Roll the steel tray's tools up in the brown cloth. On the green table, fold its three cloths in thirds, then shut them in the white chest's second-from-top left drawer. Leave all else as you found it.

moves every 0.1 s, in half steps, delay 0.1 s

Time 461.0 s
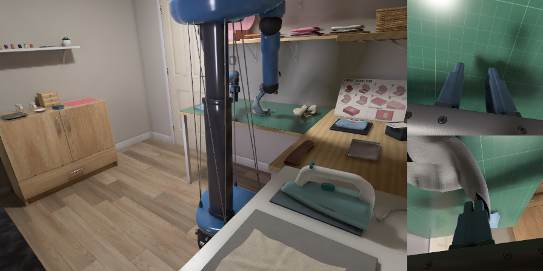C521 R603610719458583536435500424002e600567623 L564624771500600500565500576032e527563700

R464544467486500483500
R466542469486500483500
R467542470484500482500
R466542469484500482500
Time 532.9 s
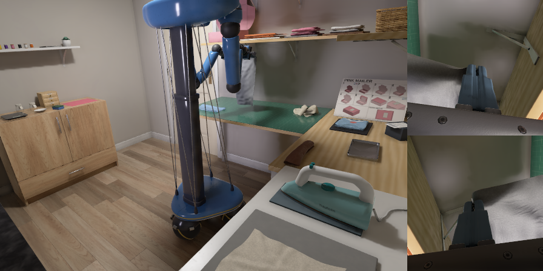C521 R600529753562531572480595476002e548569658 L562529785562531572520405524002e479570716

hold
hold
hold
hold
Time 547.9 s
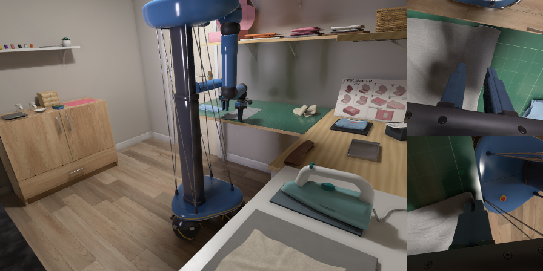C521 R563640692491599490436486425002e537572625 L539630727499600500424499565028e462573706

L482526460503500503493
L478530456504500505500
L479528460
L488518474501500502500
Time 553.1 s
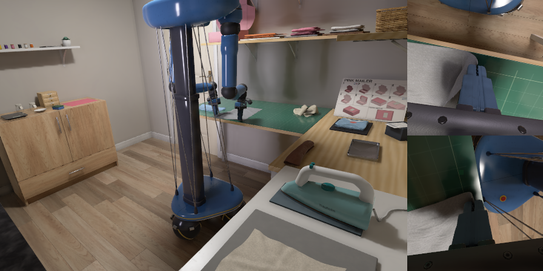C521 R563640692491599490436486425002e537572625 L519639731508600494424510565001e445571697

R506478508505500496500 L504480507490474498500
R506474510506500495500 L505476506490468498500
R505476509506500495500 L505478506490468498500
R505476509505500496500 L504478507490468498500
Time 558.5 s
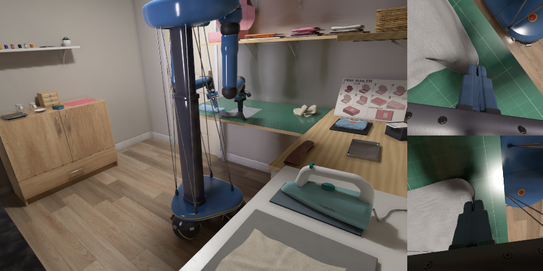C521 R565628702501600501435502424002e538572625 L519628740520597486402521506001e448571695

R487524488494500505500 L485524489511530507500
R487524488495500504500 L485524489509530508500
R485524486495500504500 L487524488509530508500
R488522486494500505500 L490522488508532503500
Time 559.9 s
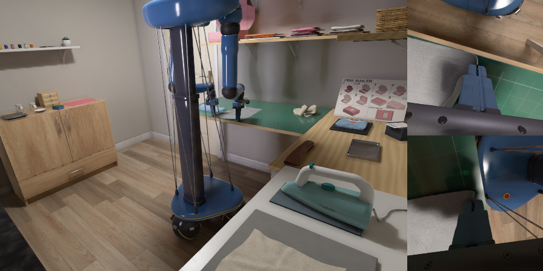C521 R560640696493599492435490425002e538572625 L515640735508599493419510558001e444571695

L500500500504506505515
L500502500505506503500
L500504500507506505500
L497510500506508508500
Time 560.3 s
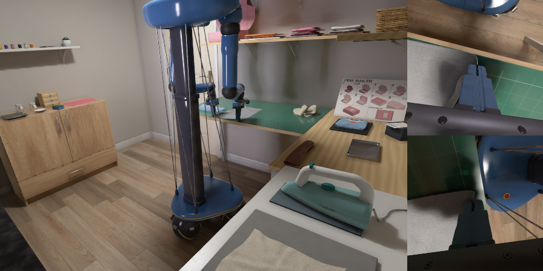C521 R560640696493599492435490425002e538572625 L515640735505600496421507561001e445571695

L494514505508508509500
L489510512505506506500
L482502516
L477500517
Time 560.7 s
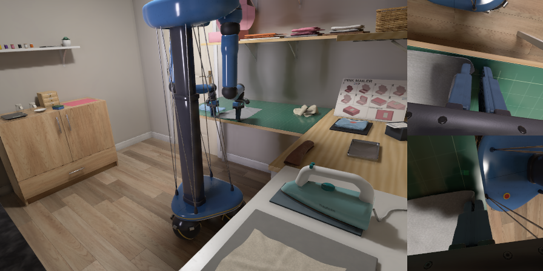C521 R560640696493599492435490425002e538572625 L513643736500600500424500565016e445571697

L479498515
L486488512500510500500
L494480505500518500500
L498476501500522500500
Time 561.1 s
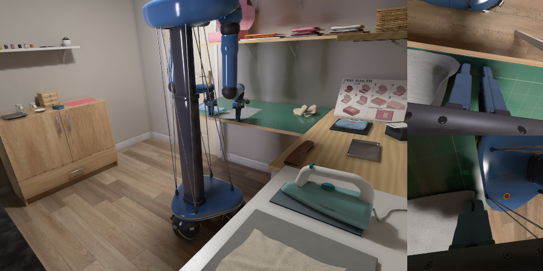C521 R560640696494599492435490425002e538572625 L509642739500600500426500567016e444571694

L500476500500524500500
L502484499500528500500
L505494496501534502503
L506498495501536502500
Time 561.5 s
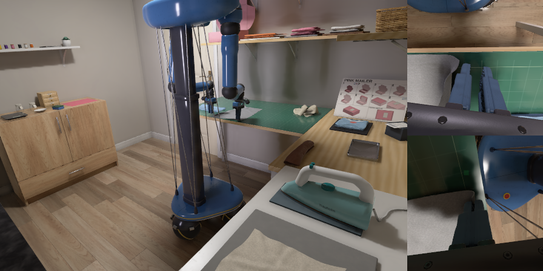C521 R560640696493599492435490425002e538572625 L509637739500600500443500582016e444571694

L506496495500536500505
L506496492502536499500
L506498492502536499500
L505498493500536500500
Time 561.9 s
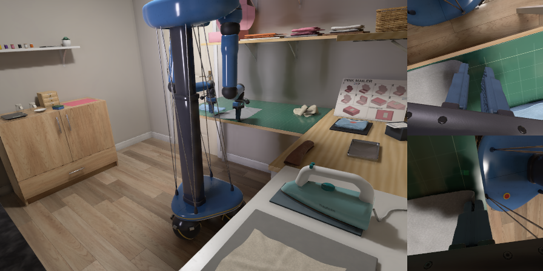C521 R560640696493599492435490425002e538572625 L511637738500600501468499595021e443570695

L506496495500536500503
L506496495501536502500
L506496495501536502500
L506496495502536499500
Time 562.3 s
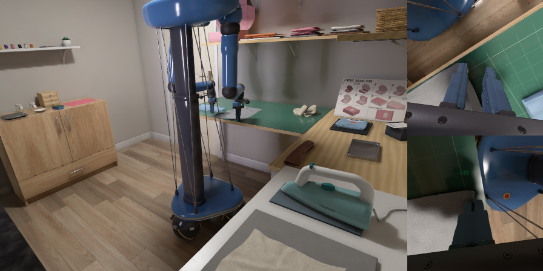C521 R560640696494599492435490425002e538572625 L512636737500600502492498600024e443571695

L506496495502536499503
L505498493500536500500
L506498492500536500500
L508496494500534500500
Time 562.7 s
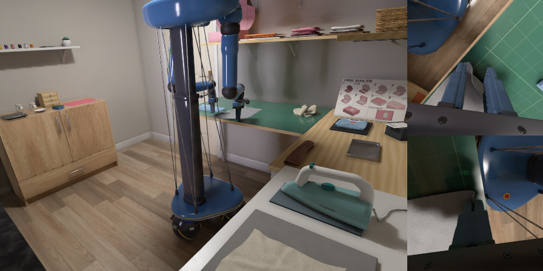C521 R560640696494599492435490425002e538572625 L513635735501600502523498597027e443571696

L506496495502534499503
L506496495503536500500
L505496493501536502500
L506496492500536500500
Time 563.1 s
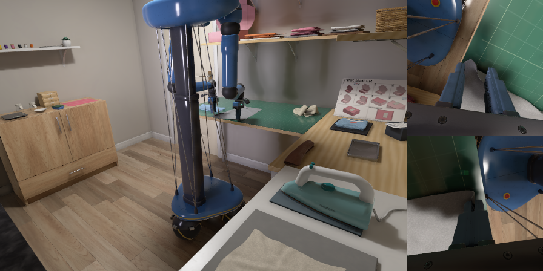C521 R560640696493599492435490425002e538572625 L515635734502600503546497589030e443571696

L506498495500534500500
L503500497500520500500
L502500499500506500503
hold
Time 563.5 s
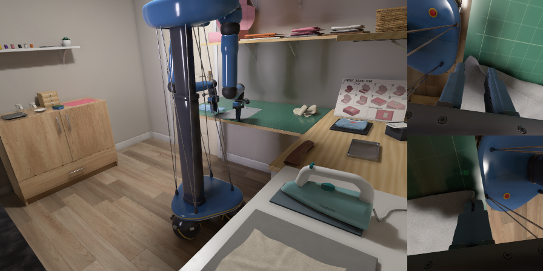C521 R560640696493599492435490425002e538572625 L516634733502600503565497576030e443571697

hold
hold
hold
hold
L519514473500500500497
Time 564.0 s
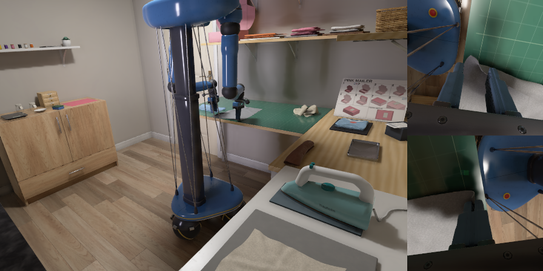C521 R560640696493599492435490425002e538572625 L516634733502600503565497576033e443571697

L535530452
L527538467
L509536489
L492522506
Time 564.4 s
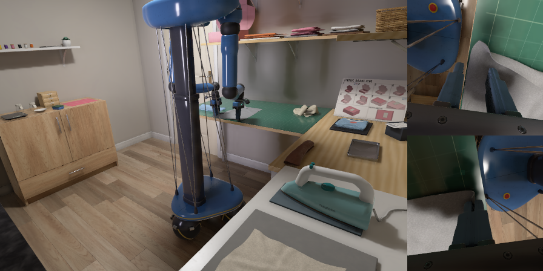C521 R560640696494599492435490425002e538572625 L521640727502600503565497576030e444571700

L483506514
L477500517
L477500517
L479500518
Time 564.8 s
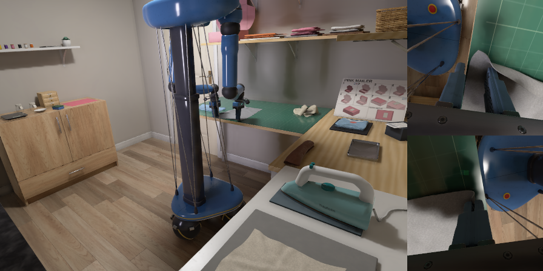C521 R560640696494599492435490425002e538572625 L517643729502600502565497576030e443571698

L480500517
L486504512
L494506505
L500504503
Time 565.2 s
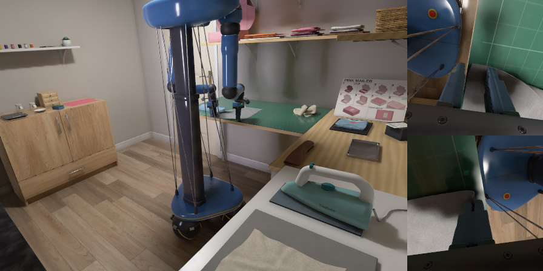C521 R560640696493599492435490425002e538572625 L514643732502600502565497576030e442570696

hold
L500502500
hold
L500502500500500500497
hold
L501502502498500501494
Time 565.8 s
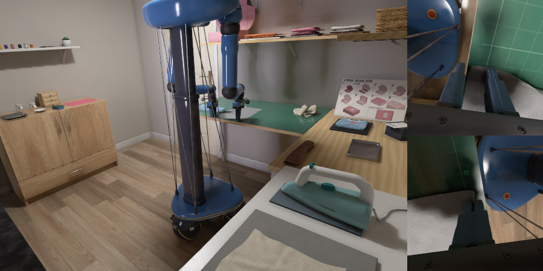C521 R560640696494599492435490425002e538572625 L514644732502600503565497576030e442570696

L501502502497500503500
L500502500497500503496
hold
L500502500500500500495
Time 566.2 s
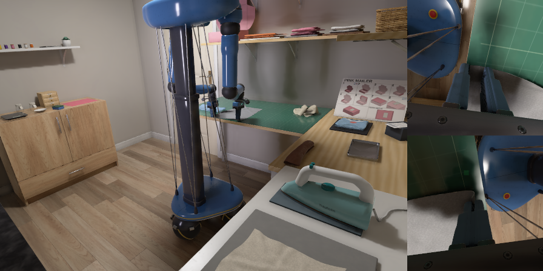C521 R560640696494599492435490425002e538572625 L514644733501600502565498576020e443571697

L501502502
L501502502502500499500
hold
hold
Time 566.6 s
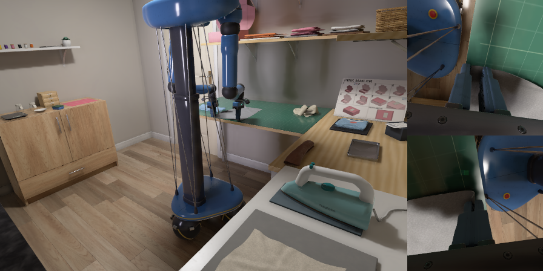C521 R560640696494599492435490425002e538572625 L514644733502600502565497576016e443571697

hold
L501502502500500500492
L501502502500500500492
L500502500500500500492
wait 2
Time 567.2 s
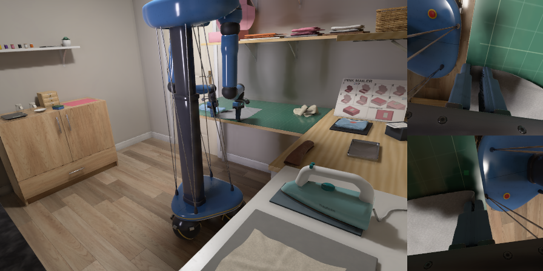C521 R560640696494599492435490425002e538572625 L514644733502600502565497576013e443571696

L501502502500500500495
hold
hold
hold
hold
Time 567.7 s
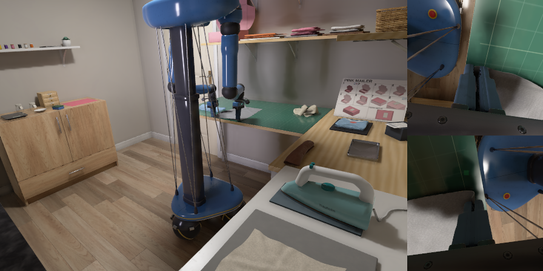C521 R560640696494599492435490425002e538572625 L514643733502600502565498576005e443571696

hold
hold
R501490502503500497500 L503488503498500501500
R501482502508500494500 L504470507
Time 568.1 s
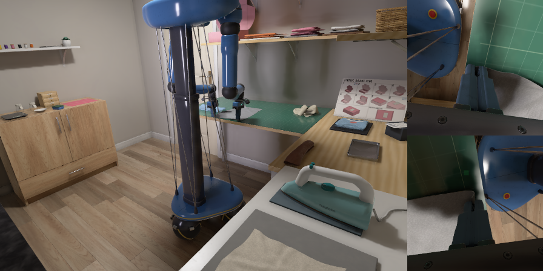C521 R560639696494600493435491424002e538572624 L514642733501600502565498576003e443571697

R501478502511500491500 L506460510498500501500
R504474502511500491500 L509458511497500503500
R512464511 L513456515
R518456521 L517452520
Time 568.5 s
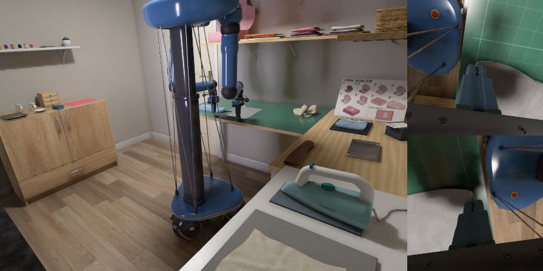C521 R561633697500600500435500424002e537571621 L516633736500600500565500576002e446571697

R523452527500500500500 L519452526
R525452526 L521452527
R524452525 L521452527
R521456522 L519456523
